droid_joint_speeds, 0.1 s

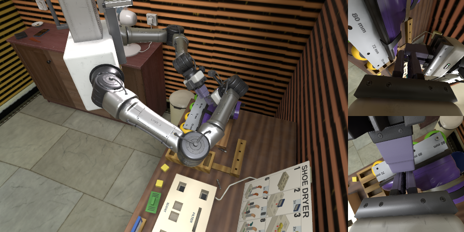R joints 65 48 -62 100 -65 93 -76, 467 -195 203, -40 51 -76, 79 61 0, 6. L joints 81 7 -87 110 46 -67 -34, 448 -169 222, 44 -56 -70, 43 -56 71, 12. Torso joints 322. Base. Camera 150 -894 878, 14 68 -72, 97 -23 -3

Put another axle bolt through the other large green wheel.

[0.00, 0.00, 0.00, 0.00, 0.00, 0.00, 0.00, 0.51, 0.00, 0.00, 0.00, 0.00, 0.00, 0.00, 0.00, 0.93, 0.000, 0.000, 0.000, 0.00]
